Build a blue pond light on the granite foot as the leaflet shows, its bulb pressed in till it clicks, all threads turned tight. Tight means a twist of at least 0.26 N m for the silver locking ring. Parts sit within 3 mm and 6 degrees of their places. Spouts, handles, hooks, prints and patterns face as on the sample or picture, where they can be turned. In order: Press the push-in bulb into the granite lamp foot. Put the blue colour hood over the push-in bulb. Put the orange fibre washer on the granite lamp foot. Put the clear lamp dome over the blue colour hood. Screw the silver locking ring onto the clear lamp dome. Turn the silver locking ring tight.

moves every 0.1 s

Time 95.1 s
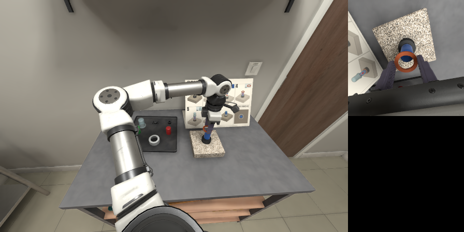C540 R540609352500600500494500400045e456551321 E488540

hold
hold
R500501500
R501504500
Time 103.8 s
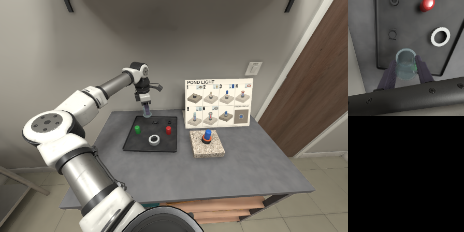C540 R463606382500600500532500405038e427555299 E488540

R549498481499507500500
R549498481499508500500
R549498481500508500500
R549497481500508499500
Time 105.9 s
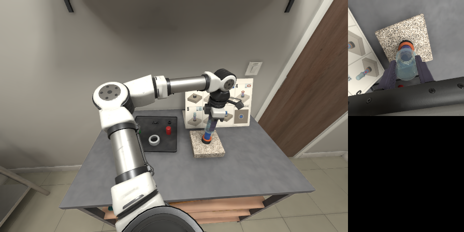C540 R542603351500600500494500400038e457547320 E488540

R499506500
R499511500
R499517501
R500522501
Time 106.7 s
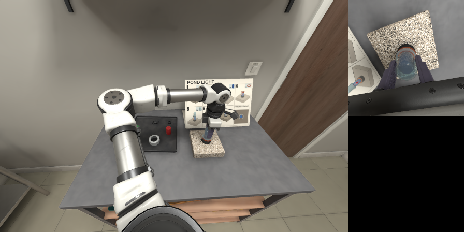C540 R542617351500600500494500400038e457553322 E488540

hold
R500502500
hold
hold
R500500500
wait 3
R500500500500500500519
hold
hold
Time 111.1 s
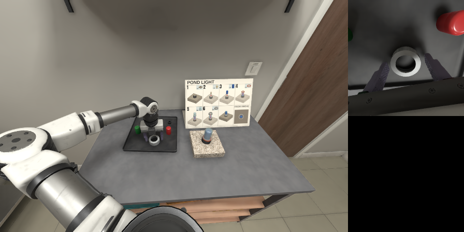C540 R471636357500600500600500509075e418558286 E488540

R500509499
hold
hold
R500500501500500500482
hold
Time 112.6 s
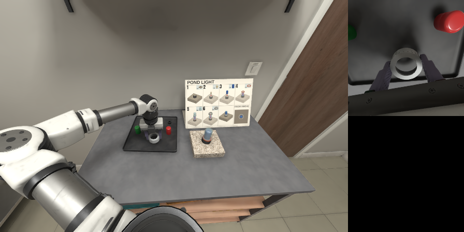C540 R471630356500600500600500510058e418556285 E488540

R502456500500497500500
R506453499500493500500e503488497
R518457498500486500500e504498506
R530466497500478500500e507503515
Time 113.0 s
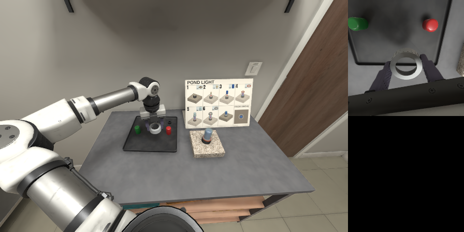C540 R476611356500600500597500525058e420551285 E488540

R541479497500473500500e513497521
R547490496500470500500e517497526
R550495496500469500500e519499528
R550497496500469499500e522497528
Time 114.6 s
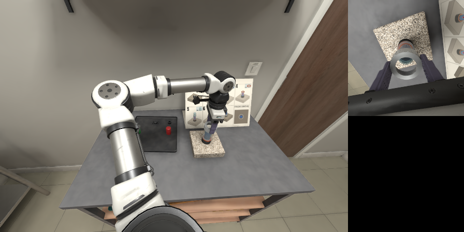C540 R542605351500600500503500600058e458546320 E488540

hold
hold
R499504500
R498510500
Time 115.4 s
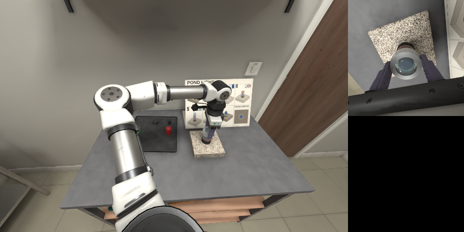C540 R542615351500600500503500600058e457549321 E488540

R500519500
R500517500
R500513500
R500510500
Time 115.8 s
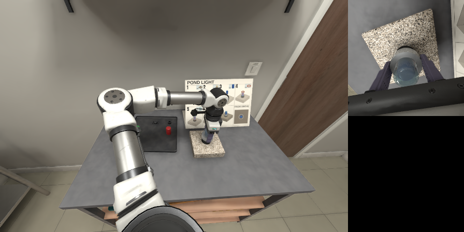C540 R542622351500600500503500600058e457553322 E488540

R500508500
R500507500
hold
hold
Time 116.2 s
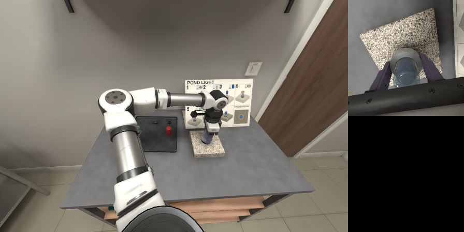C540 R542624351500600500503500600059e457554323 E488540

R500502500500524500500e498510502
R500502500500549501500
R500502500500559501500
R500502500500560500500
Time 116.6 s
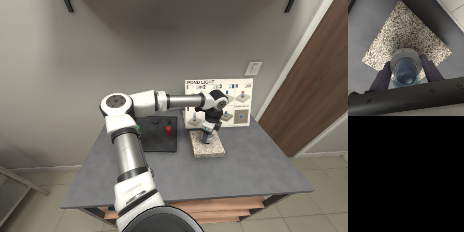C540 R542624351500600501566499575059e456558324 E488540

R500502500500560500500
R500502499500560501500
R500502499500559501500
R500502499500559501500e499515503
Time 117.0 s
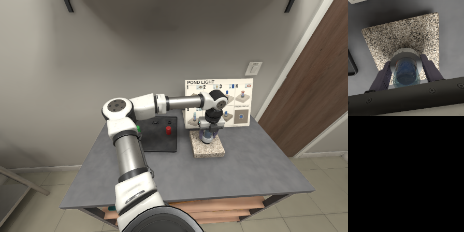C540 R542624351501600500600499497059e455562324 E488540

R499502499500560501500
R499502499500560501500
R499502499500560501500
R499502499500560501500
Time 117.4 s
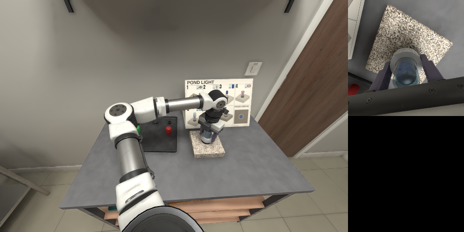C540 R542624351501600500560499420059e455568325 E488540

R499502500501560501500
R499502500501560501500
R498501500501560501500
R498501500501560501500
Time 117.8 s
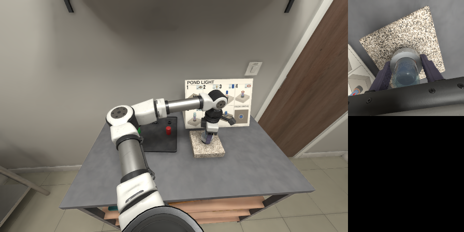C540 R542624351501600499475499403059e455571326 E488540

R498501500501559501500
R499501500501559501500e500508501
R499501501501560500500
R499501501501560500500
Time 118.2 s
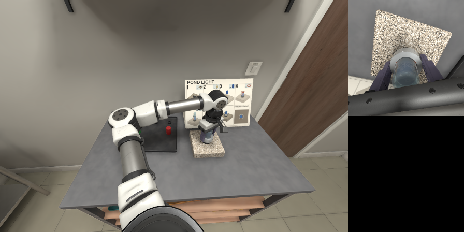C540 R542624351500600499409500458059e456573326 E488540

R499501501501560500500
R499501501501560500500
R499501501501559500500
R499501501501559500511
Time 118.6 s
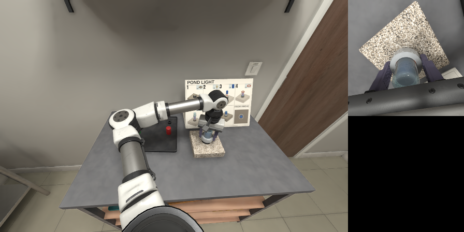C540 R542624351500600500410500544059e456575326 E488540

R499501501500559500500e499507500
R500501501500551500500
R500501501501510500500
R500500500500465500500
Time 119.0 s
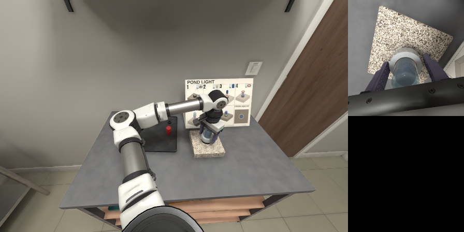C540 R542624351500600500434500575070e456577326 E488540

R499499500500444500500e500499500
R500500500500441500500
R500501500500441500500
R500500500500441499500
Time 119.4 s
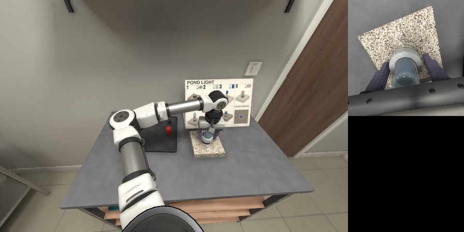C540 R542625351500600500400500496070e456576326 E488540

R500499500500441499500
R500500500500441500500
R500500500500441500500
R500500500500441499500
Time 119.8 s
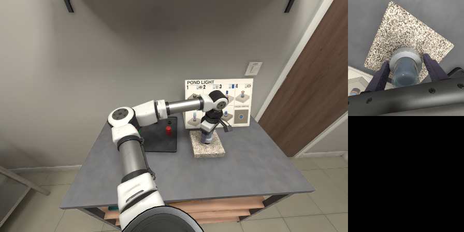C540 R542625351500600500440500420070e455573326 E488540

R500500500500441499500
R500500500499441500500
R500500500500441500500e499495499
R500500500500441500500
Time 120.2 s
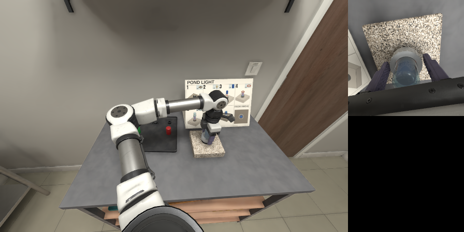C540 R542624351500600500525500403070e455569326 E488540

R500500500500440499500
R500500500500440499500
R500500500500441500500
R500500500500441500500e501492499
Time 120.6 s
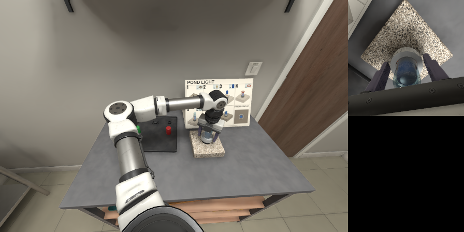C540 R542624351500600500591500459070e455566325 E488540

R500500500500441500500
R500500500500441500500
R500499500500441500500
R501500500500441499500e500492498
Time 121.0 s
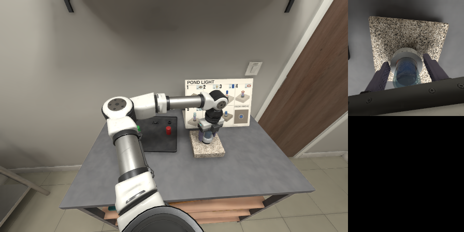C540 R542624351500600500594500535070e456561324 E488540

R500500500500441499500
R500500500500441500488
R500499500500441500500
R500500500500445500500
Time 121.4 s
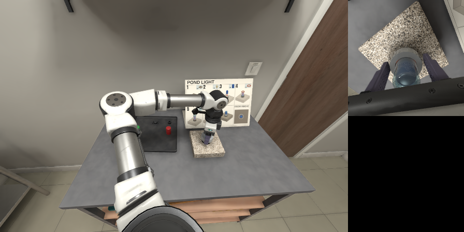C540 R542624351500600500522500598070e456556323 E488540

R500500500500466500500e500496499
R500500500500488500500
hold
hold
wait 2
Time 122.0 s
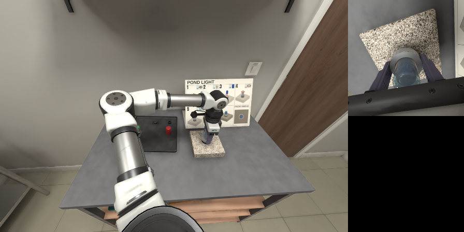C540 R542624351500600500502500600059e457555323 E488540

R500500500500525500500
R500500500500550500500
R500500500500558500500
R500500500500559500500
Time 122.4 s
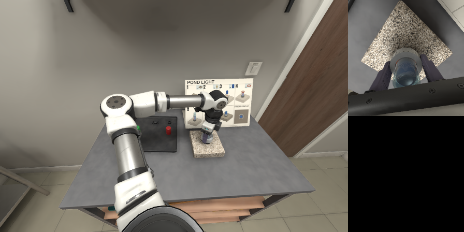C540 R542624351500600500556500583059e456558324 E488540

R500500500500559501500
R500500500500559501500
R500500499500560500500
R500500499500560500500
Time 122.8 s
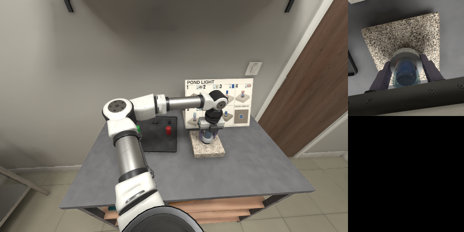C540 R542624351500600500600500496059e455563324 E488540

R499500499500559501500e499512502
R499500499500559501500
R499500499500559501500
R499500499500559501500
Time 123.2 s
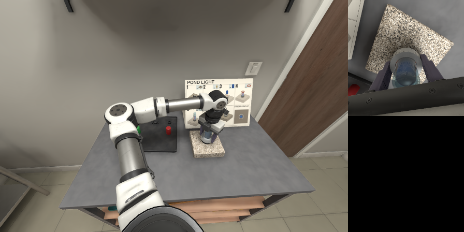C540 R542624351501600500560500420059e455568325 E488540

R499500500500559501500
R499500500500560501500
R498500500500560501500
R498500500501559501500
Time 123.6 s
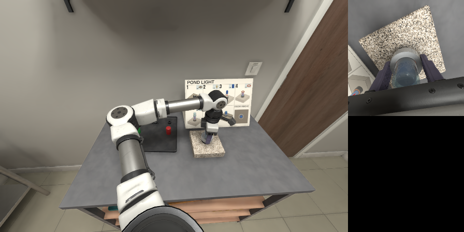C540 R542625351501600500475500403059e455571326 E488540

R498500500501559501500e500509501
R499500500501559501500
R499500500501559501500
R499500500500559501500
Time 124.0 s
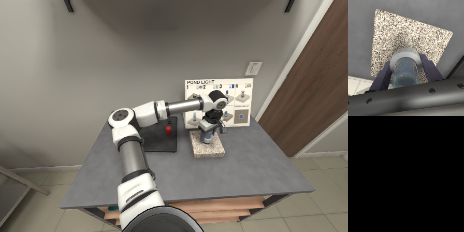C540 R542625351500600500409500458059e455574326 E488540

R499500500500559500500
R499500500500559500500
R499500500501560500500
R499500500501560500511
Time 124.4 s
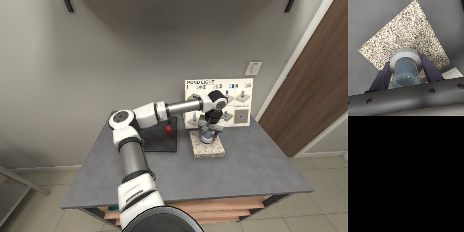C540 R542625351501600500411500545059e455576326 E488540

R499500500500559501500
R499500500500551501500
R499500500500510500500e500502500
R499500500500465500500
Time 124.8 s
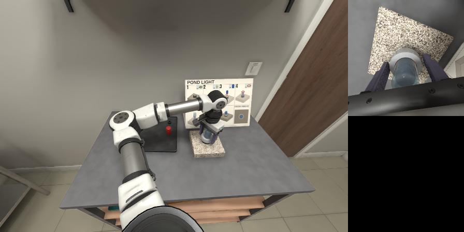C540 R542625351501600500434501575070e455577326 E488540

R500500500500445500500
R501500500500441500500e500497500
R501500500500441500500
R500500500500441500500
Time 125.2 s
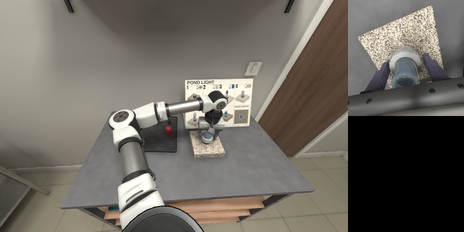C540 R542625351500600500400500497070e455576326 E488540

R500500500500441500500
R500500500500441500500
R500500500500441499500e501498500
R500500500500440499500
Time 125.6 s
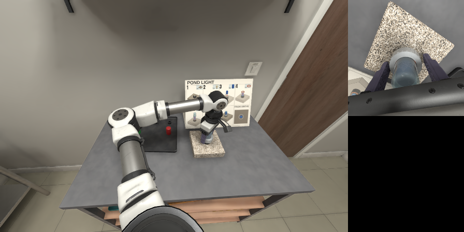C540 R542625351500600500440500420070e455573326 E488540

R500500500500440499500
R500500500500441500500
R500499500499441500500
R500500500500441499500
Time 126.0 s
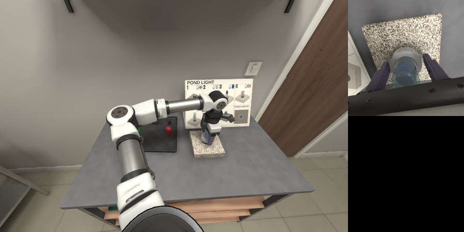C540 R542625351500600500524500403070e455570326 E488540

R500500500500441500500
R500500500500441500500e500494499
R500500500500441499500
R500500500500441499500
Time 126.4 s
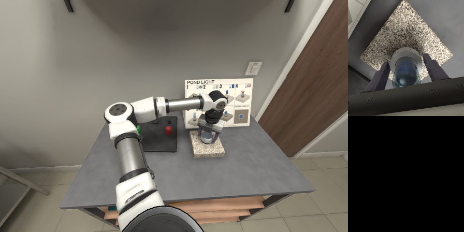C540 R542625351500600500591500458070e455567325 E488540

R500499500500441500500
R500500500500441500500
R500500500500441500500e501492499
R500500500500441500500
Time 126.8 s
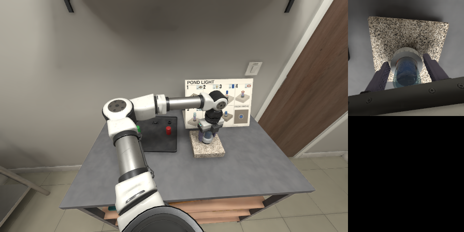C540 R542625351500600500590500544070e455563324 E488540

R501500500500441499500
R500500500500441499488
R500500500499441500500
R500500500499445500500
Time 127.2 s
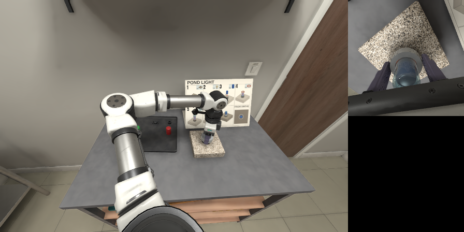C540 R542625351500600500533500594064e456558324 E488540

R500500500500466500500
R500500500500488500500
hold
hold
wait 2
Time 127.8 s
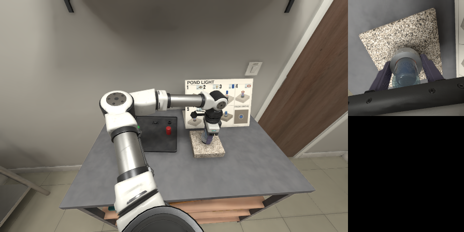C540 R542625351500600500503500600059e457555323 E488540

R500500500500525500500e499509502
R500500500500549500500
R500500500500558500500
R500500500500559500500
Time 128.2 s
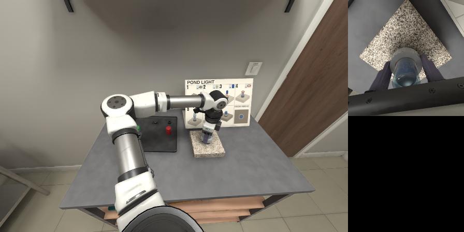C540 R542625351500600500557500582059e456559324 E488540

R500500500500559500500
R500500500500559500500
R500500500500559500500
R500500500501559500500
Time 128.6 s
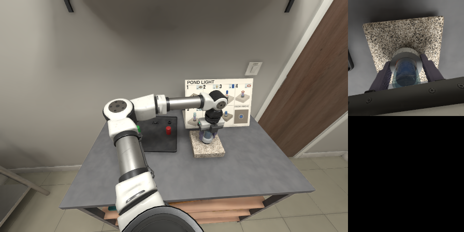C540 R542625351500600500598500518059e456564325 E488540

R499500500501560500500e499514502
R499500500500560500500
R499500499500559501500
R499500500500559501500
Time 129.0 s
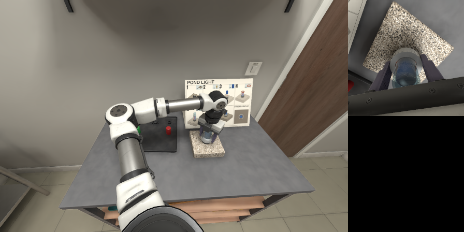C540 R542625351500600500568500427059e455569325 E488540

R499500500500559501500
R499500500500559500500
R499500500500559500500
R499500500501559501500
